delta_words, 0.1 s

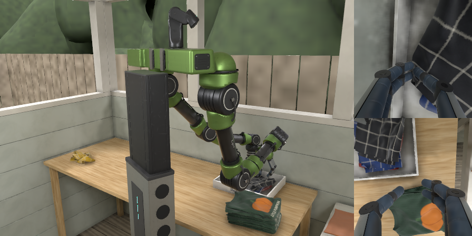R 447 672 1434, 9 99 11, 79 0 -61, 34, tips 0 -26 145, 12 25 147, -12 25 147. L 496 814 1722, 39 88 26, -54 45 -71, 0, tips 0 9 147, 12 -7 148, -12 -6 148. Base. Camera 1659, -1 25 97, 100 2 0

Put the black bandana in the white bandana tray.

R right 0 open 1t500501500i500501500m500500500 L right 0 open 1t500495496i500502498m500502497 B500500500
